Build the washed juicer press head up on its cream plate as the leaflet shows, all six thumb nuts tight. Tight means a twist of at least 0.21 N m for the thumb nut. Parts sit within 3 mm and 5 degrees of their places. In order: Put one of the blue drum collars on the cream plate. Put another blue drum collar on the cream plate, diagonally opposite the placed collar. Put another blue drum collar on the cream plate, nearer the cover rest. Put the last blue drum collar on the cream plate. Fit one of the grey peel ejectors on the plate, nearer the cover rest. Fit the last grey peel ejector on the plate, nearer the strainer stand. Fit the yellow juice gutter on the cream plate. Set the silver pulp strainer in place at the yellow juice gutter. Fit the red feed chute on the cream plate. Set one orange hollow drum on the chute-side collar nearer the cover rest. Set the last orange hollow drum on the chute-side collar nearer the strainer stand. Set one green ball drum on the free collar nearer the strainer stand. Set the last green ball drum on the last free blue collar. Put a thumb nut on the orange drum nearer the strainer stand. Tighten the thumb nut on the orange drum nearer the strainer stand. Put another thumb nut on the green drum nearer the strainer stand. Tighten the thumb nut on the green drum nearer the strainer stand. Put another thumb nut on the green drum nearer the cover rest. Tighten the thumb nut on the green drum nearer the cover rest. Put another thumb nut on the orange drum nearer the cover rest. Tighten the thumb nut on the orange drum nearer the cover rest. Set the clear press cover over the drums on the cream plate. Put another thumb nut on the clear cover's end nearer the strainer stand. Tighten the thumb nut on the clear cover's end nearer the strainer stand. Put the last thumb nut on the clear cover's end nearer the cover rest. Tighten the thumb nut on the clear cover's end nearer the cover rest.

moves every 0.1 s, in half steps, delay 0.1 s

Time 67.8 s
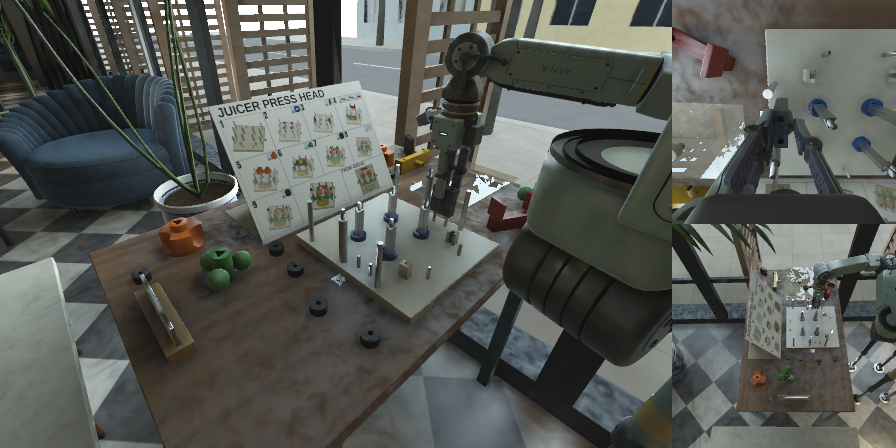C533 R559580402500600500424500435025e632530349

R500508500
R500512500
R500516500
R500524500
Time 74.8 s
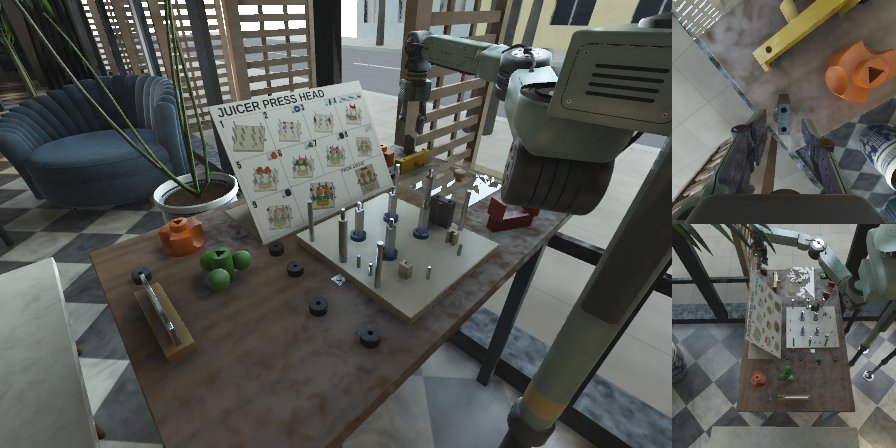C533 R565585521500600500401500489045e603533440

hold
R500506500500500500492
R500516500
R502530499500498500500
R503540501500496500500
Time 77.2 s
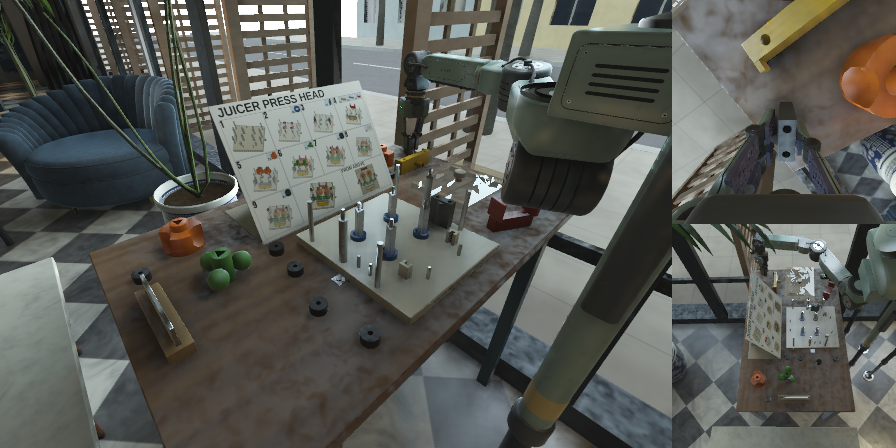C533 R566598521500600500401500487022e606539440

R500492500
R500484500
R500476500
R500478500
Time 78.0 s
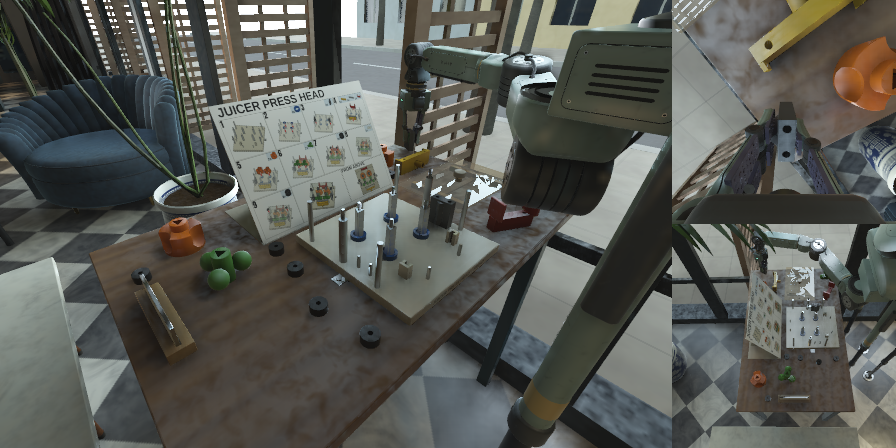C533 R565592521500600500401500487022e605536440

R499488498
R497474493
R490460474500496500500
R481452454500492500500
R470450435500488500500
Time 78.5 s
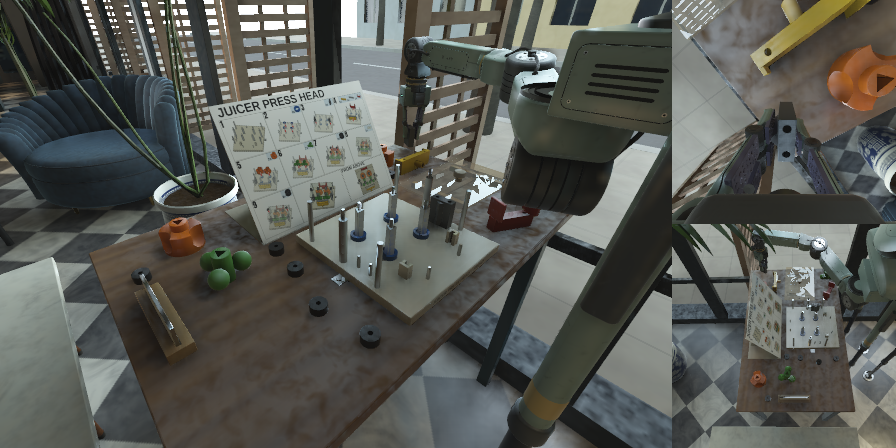C533 R564587519500600500401500486022e607534439

R463454420498486501500
R462462412498486501500
R460466408498486501500
R460468408497486499500
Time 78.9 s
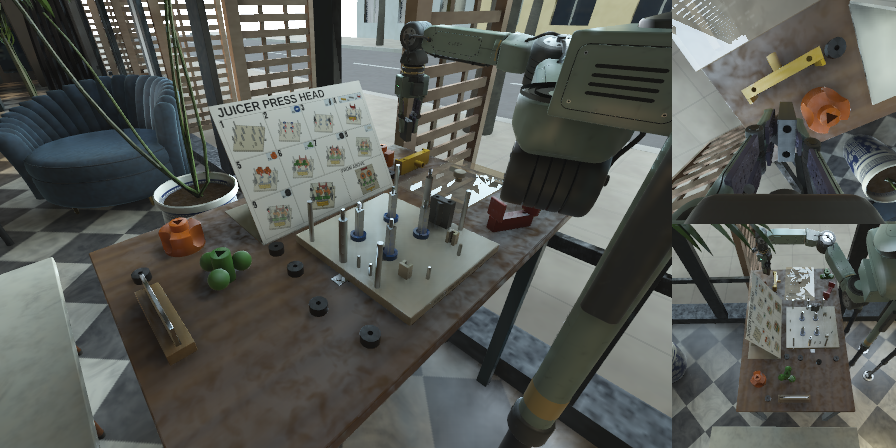C533 R557578502500600501403500476022e616526433

R457470407497484499500
R459474406498484501500
R458476405496484502500
R458478405496484502500
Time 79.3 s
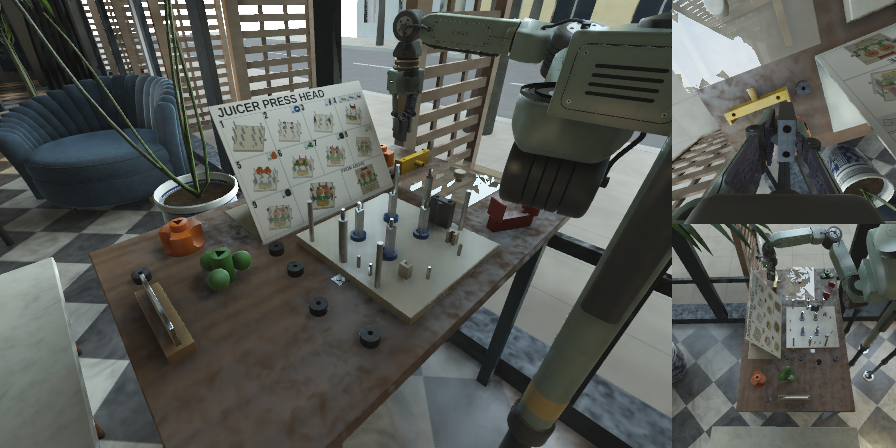C533 R548571483500600502406501466022e621521428

R457480405498484501500
R457482407498486501500
R457482405498484501500
R457482405498484501500
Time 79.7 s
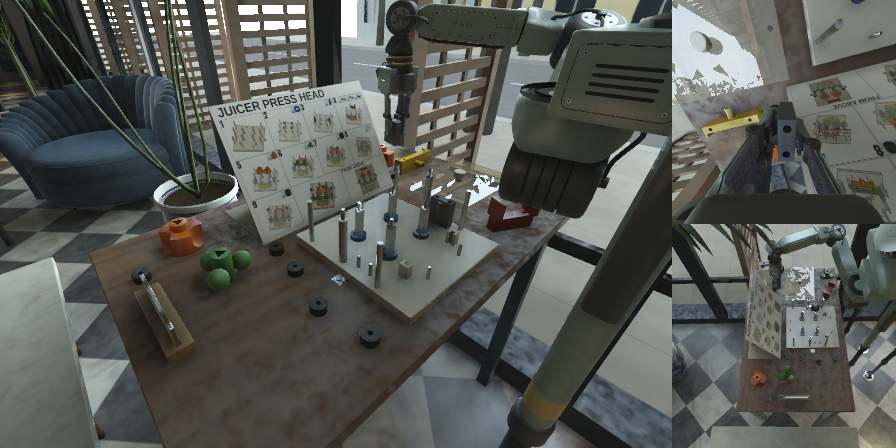C533 R540567462500600501411500455022e622517426

R457484407498484501500
R457488405498484501500e479508516
R456490404498484501500e473524528
R457494405497486499500e464508523
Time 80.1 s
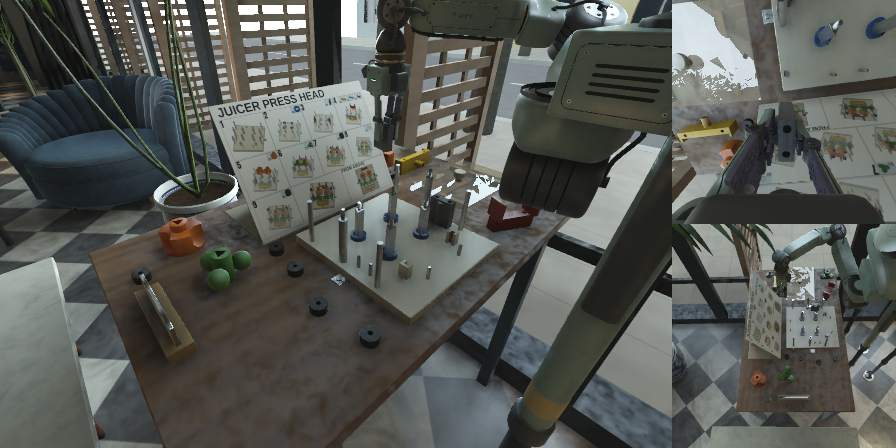C533 R530564442500600501417500444022e619514426

R458496409497486499500e461490516
R462502418498486501500
R472508438498488501500
R482516462
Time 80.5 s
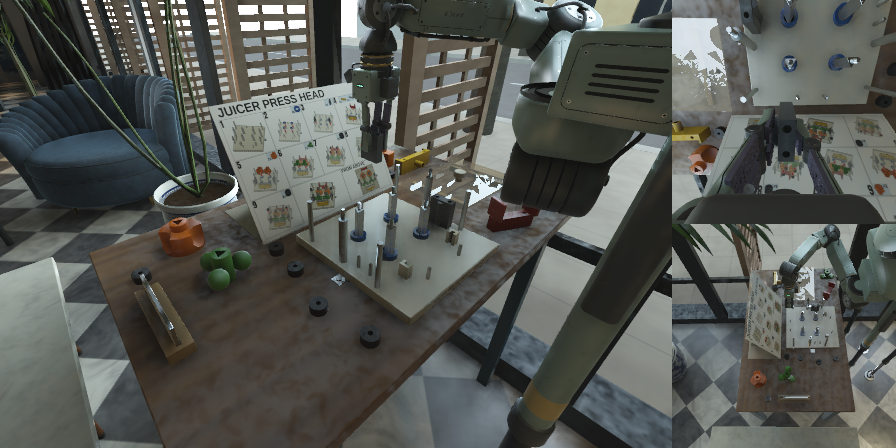C533 R522563422500600501423501436022e611514430

R492518484
R497512495
hold
hold
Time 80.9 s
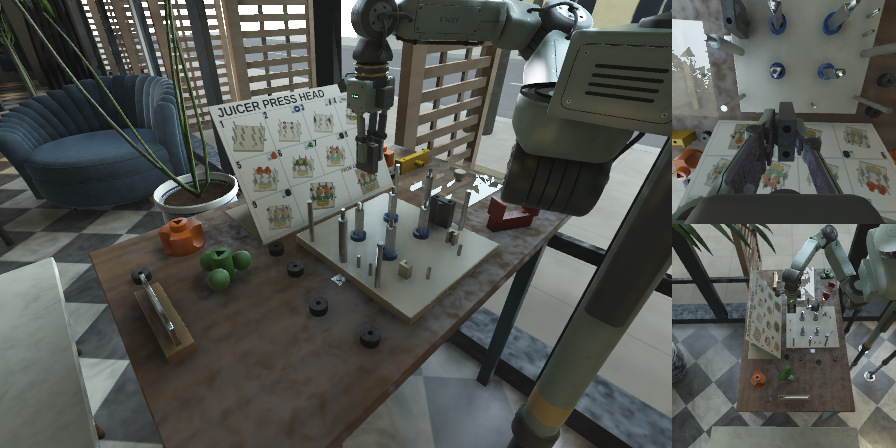C533 R519566417500600500425500434022e608514431

hold
B496502500
B485508500
B471515500
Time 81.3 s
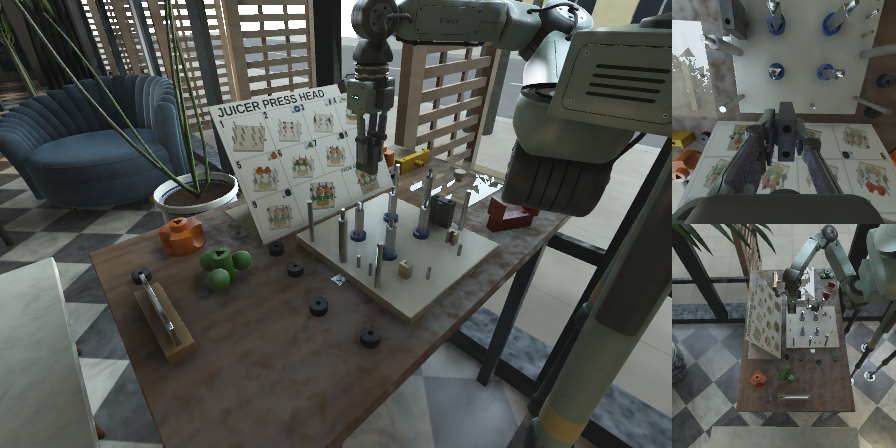C533 R520567416500600500425500434022e609514431

B460520500
B455522500
B459520500
B468516500
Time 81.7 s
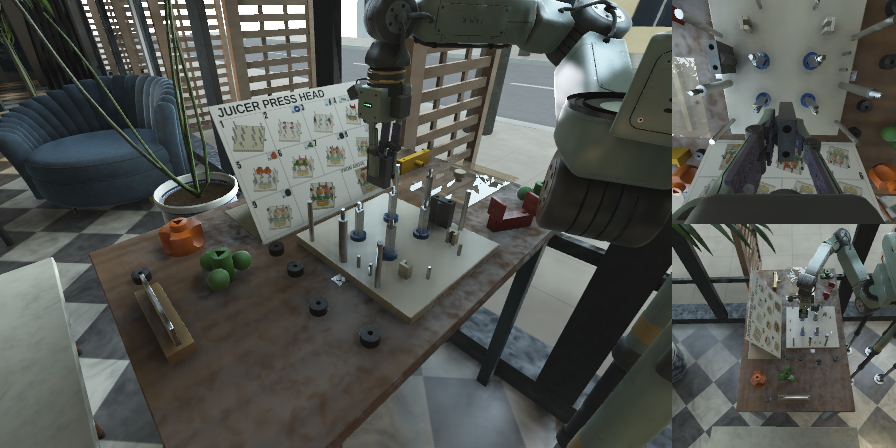C533 R524566397500600500425500434022e613514414

B483509500
hold
hold
hold
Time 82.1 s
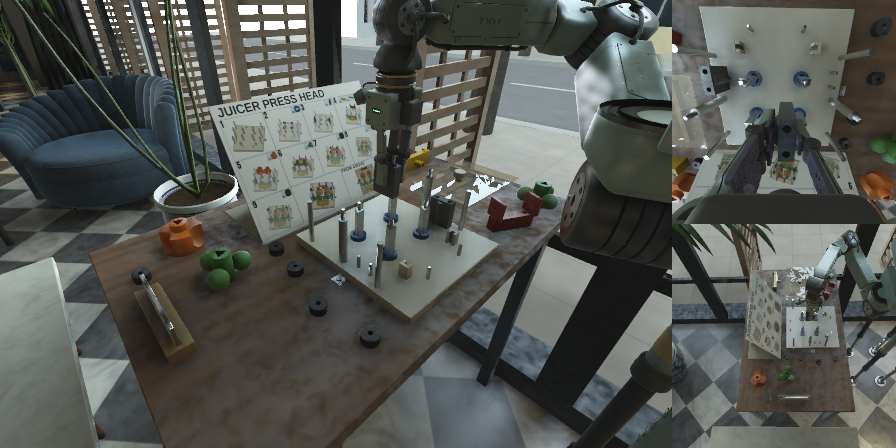C533 R526566390500600500425500434022e615514404

hold
hold
hold
R495500489e490514511
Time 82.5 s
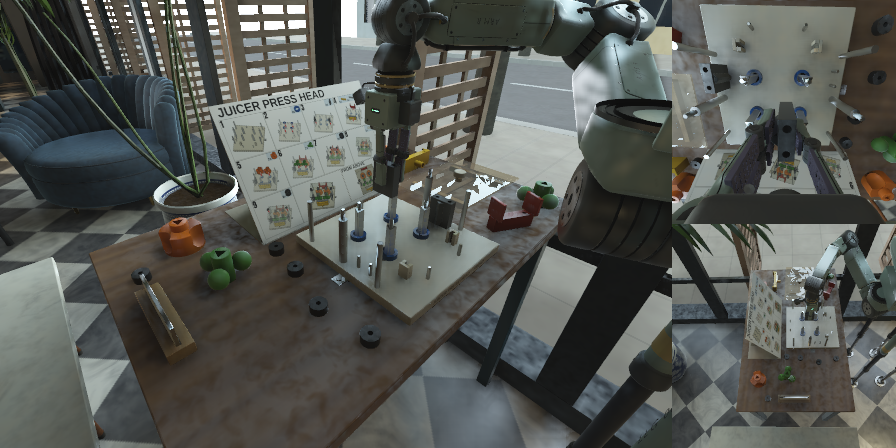C533 R526566390500600500425500434022e615514405

R489500472e476526520
R480504452e464510517
R472510434e451494514
R468516426e438508522
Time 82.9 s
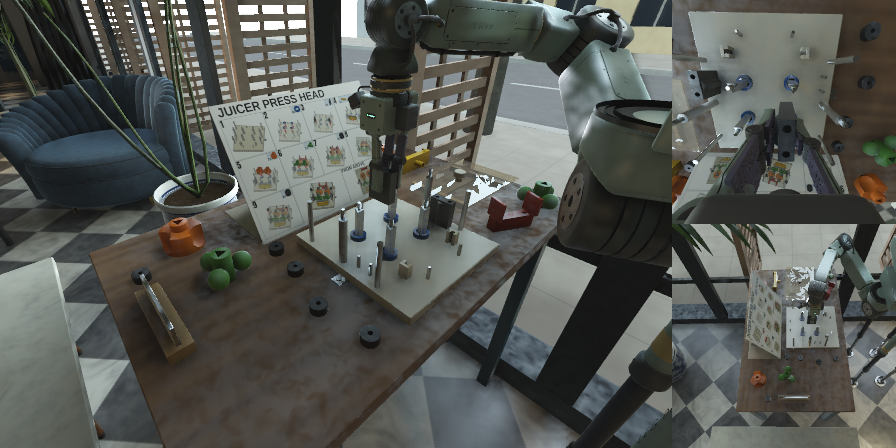C533 R523567383500600500425500434022e610517407

R469524428e433516522
R474530439e444508512
R478536448
R486540465498500501500
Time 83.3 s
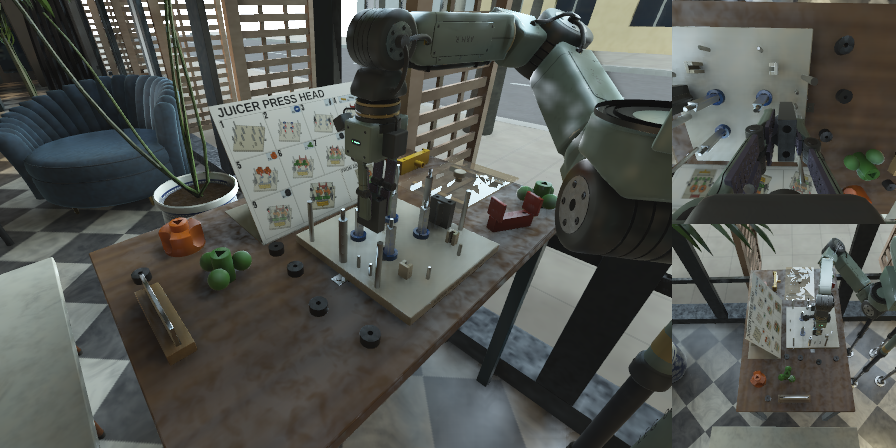C533 R517573368500600501425501434022e597517411

R492542477
R495538489
R497532495
R499524498
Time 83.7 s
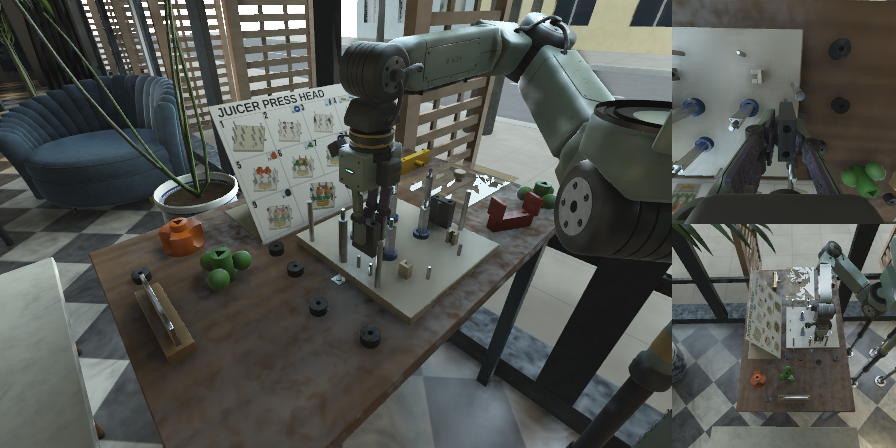C533 R515581364500600500425500434022e591519412

R500518500
R501510502
R500506500
R500504500
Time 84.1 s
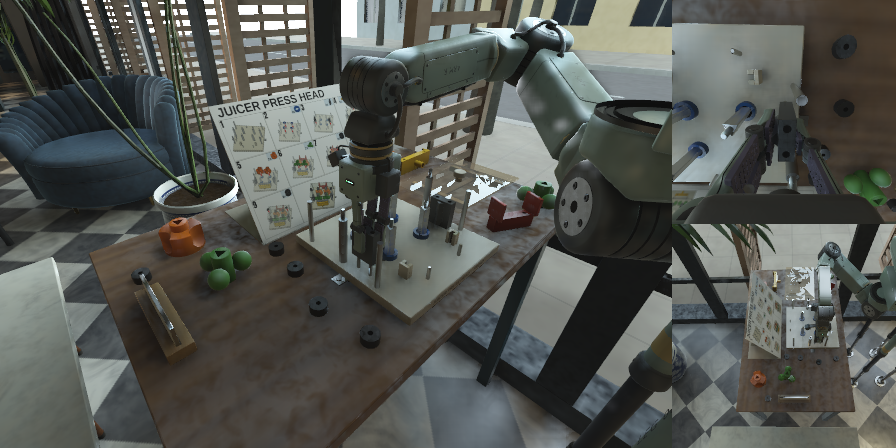C533 R515585364500600500425500434022e591520413

hold
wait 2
R501502502
R501506502
R501510502
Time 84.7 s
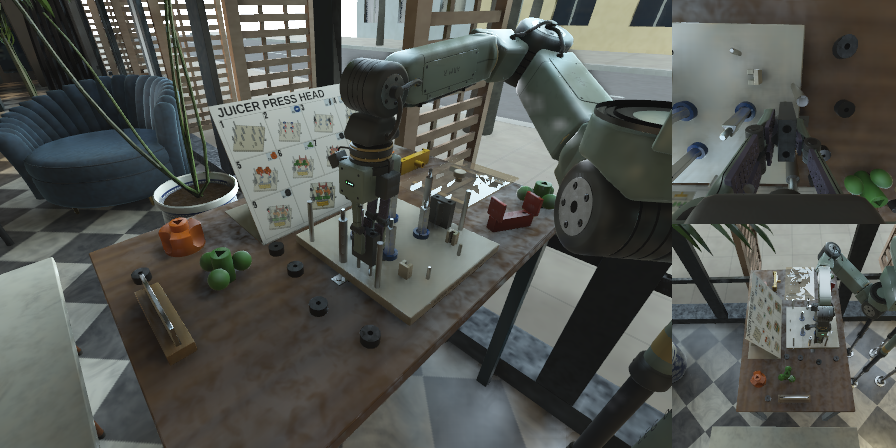C533 R515585364500600500425500434022e591520413

R500510500
R500514500
R500518500
R500522500
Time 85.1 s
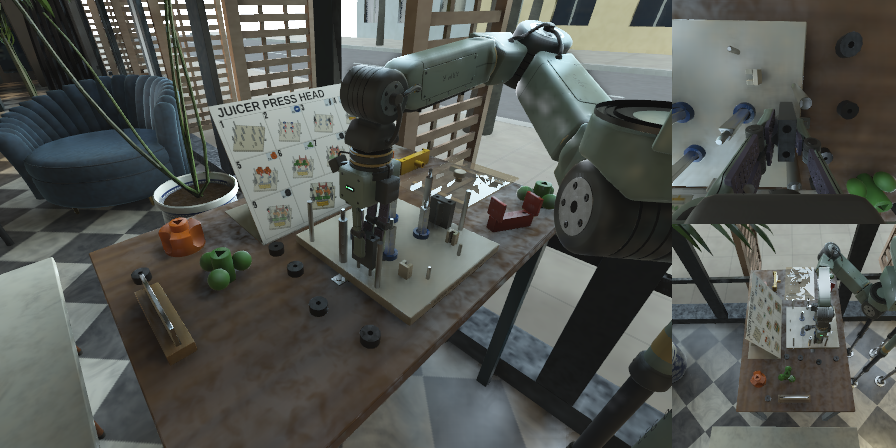C533 R515588364500600500425500434022e591521413

R500522500
R500518500
R500510500
R500504500
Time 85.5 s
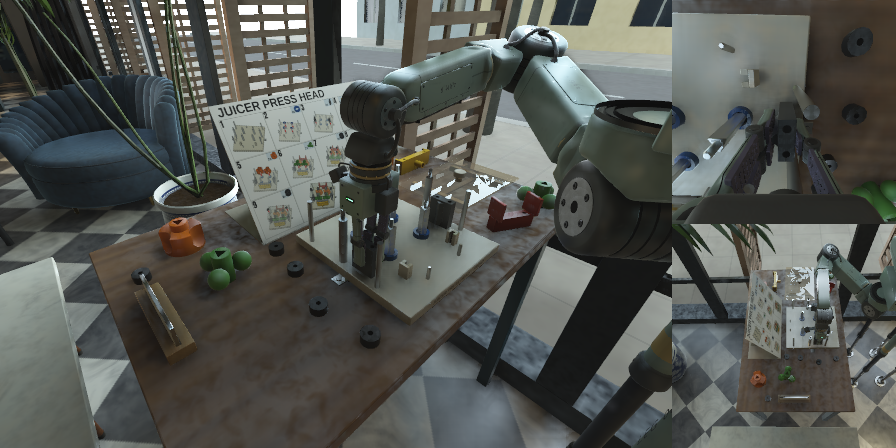C533 R515593364500600500425500434022e590523414

hold
hold
R500504500500500500517
hold
hold
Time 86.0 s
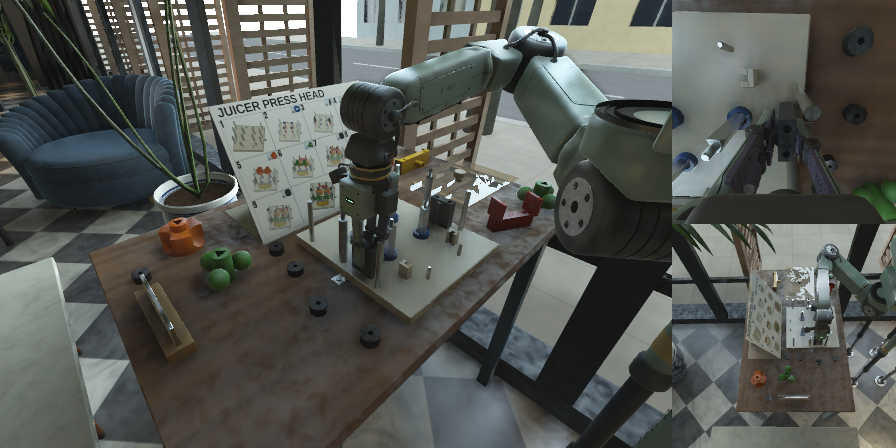C533 R515593364500600500425500434024e590523414

hold
hold
hold
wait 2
R500488500
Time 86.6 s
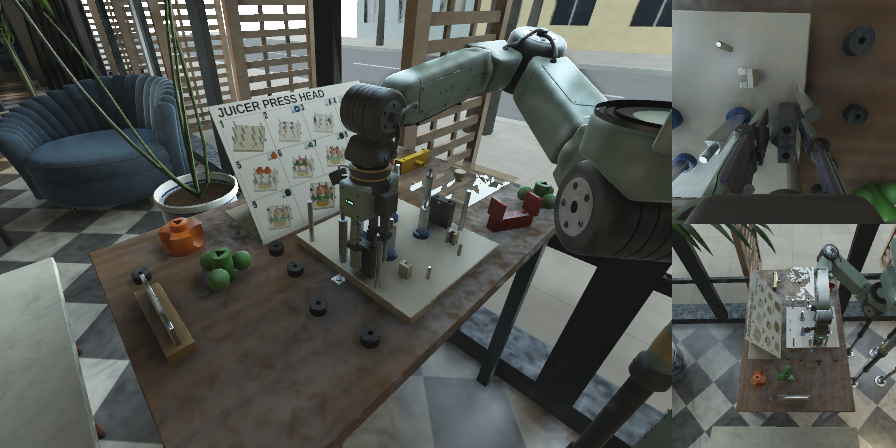C533 R515593364500600500425500434039e590523414

R500470500
R500448500
R501430502e507480492
R505428511499496498500
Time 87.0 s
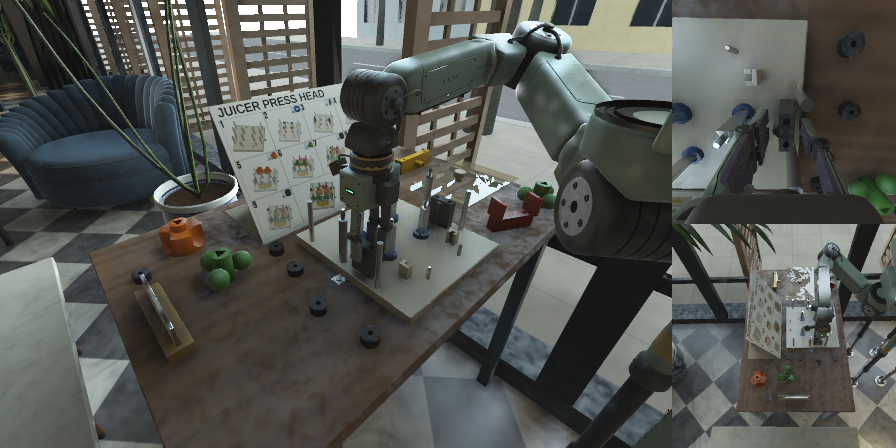C533 R515587364500600500425500434039e591521413

R509436524499492498500
R520448553500482500500
R530458579500472500500
R535470596500466500500
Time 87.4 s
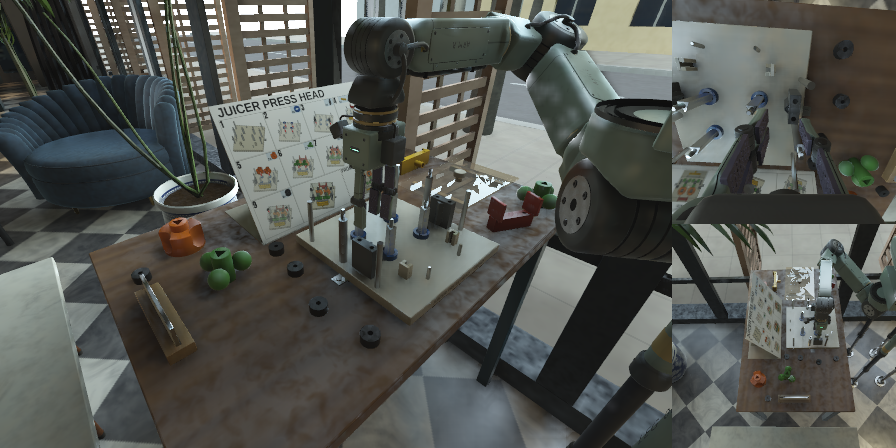C533 R517573370500600500430500429039e597519412

R537482600502464499500
R537492600501464497500e560516488
R538496602501464497500e560490477
R539498603502464499500e557490476
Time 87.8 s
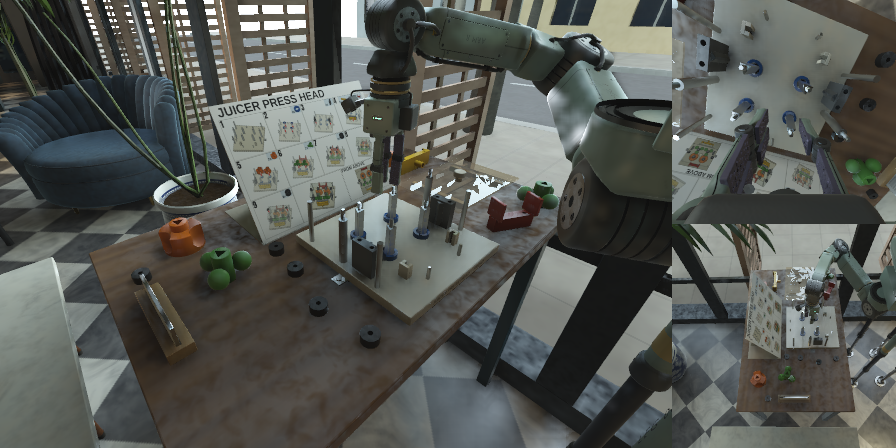C533 R525568391500600499451499413039e611526411

R540502601502464499500e545506484
R539506603502464499500e538498482
R539508603500464500500e531500486
R539510599502464499500e523514494
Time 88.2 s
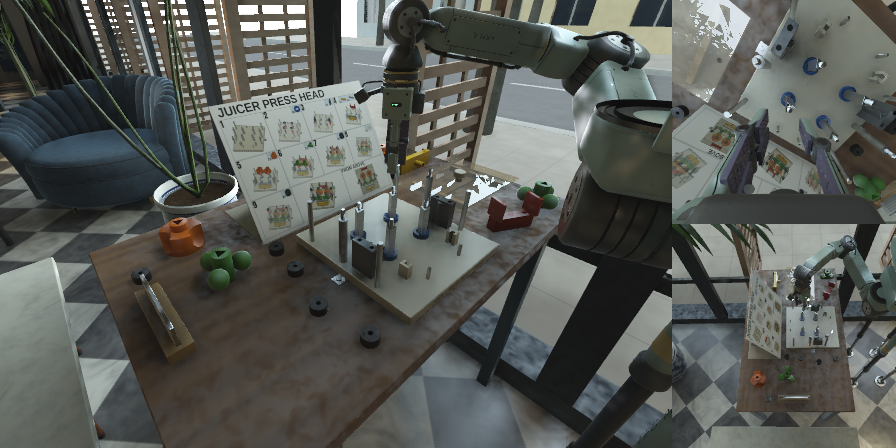C533 R533568413500600499476499403039e622525406

R538512602503464501500e516502492
R539514603503464501500e511502495
R537514600502466499500e503510501
R538518602502464499500e495522509
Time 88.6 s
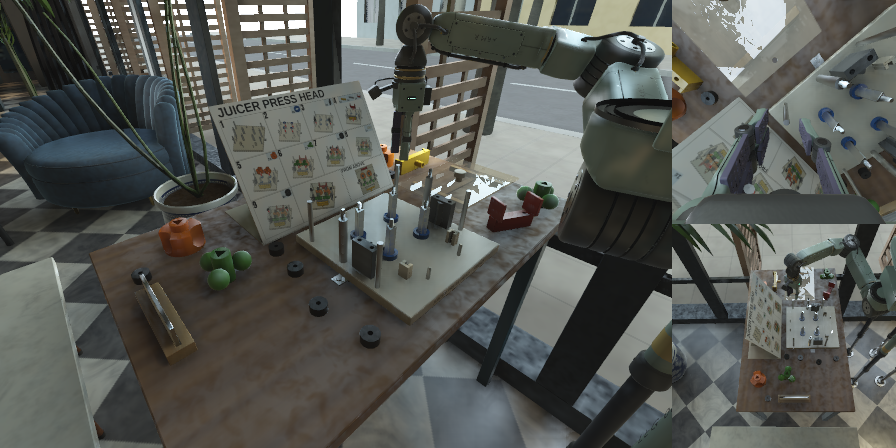C533 R542570435500600499503499400039e625526405

R536518602502464499500
R537520600502464499500
R538522602502464499500
R536524598503466501500
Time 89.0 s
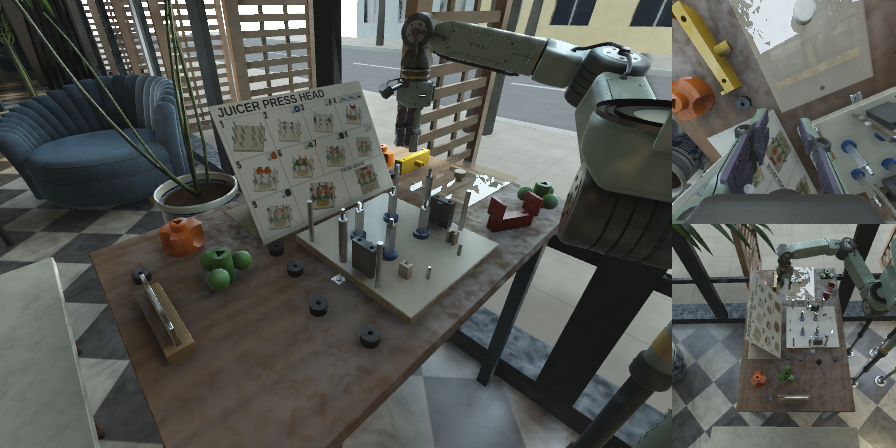C533 R550574457500600499529499404039e623531407

R534528594503466501500
R533530591502468499500
R528528580504472498500
R523528569504476498500
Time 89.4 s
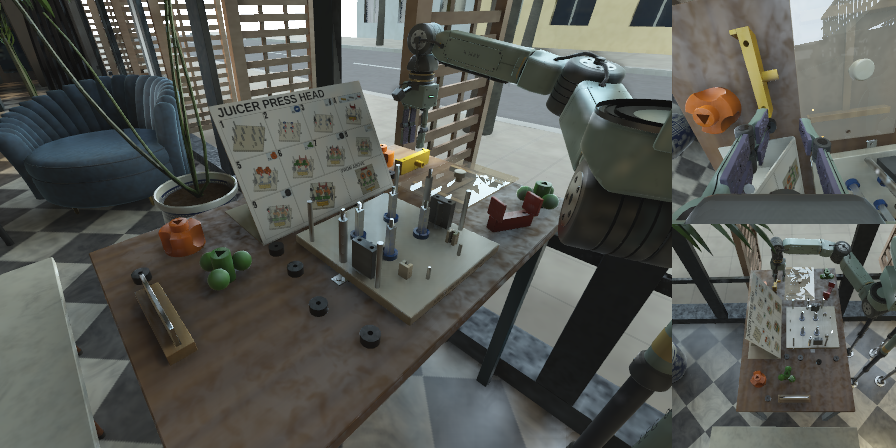C533 R558580477500600499552499415039e617535411

R518528553502482499500
R510530537502488499500
R506528523503492501500
R501522511
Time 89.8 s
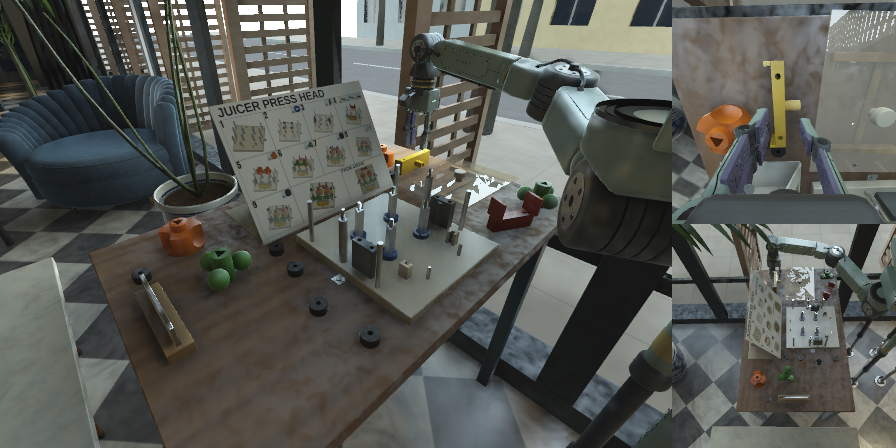C533 R563586489500600499564499423039e610538414

R499516503502498499500
R498508501
hold
hold
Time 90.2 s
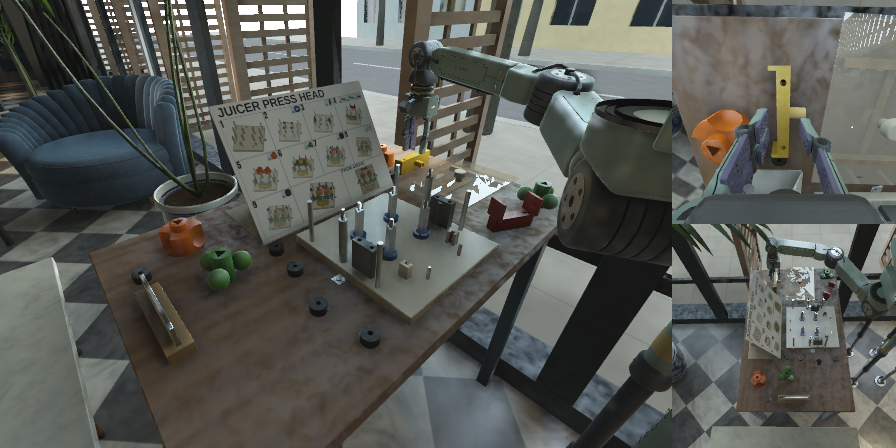C533 R563589490500600500566500425039e610540414

hold
R500508500500500500493
R501518502
R502526504
R501528502
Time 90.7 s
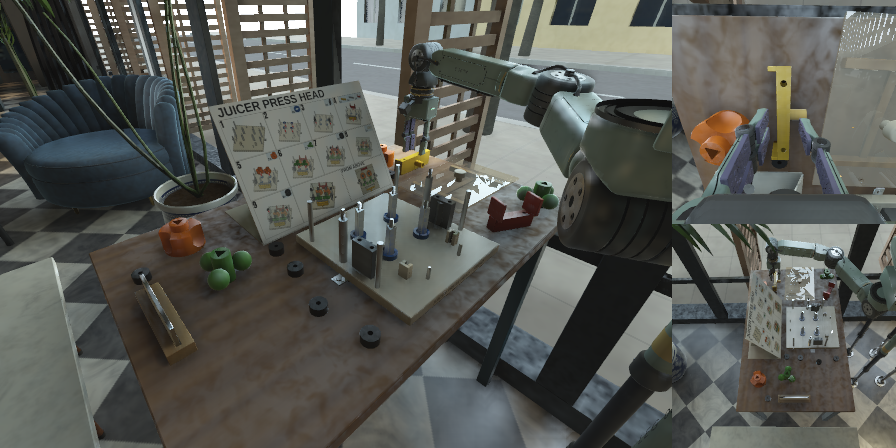C533 R563591491500600500566500425036e610541414

R500522500
R500514500
hold
hold
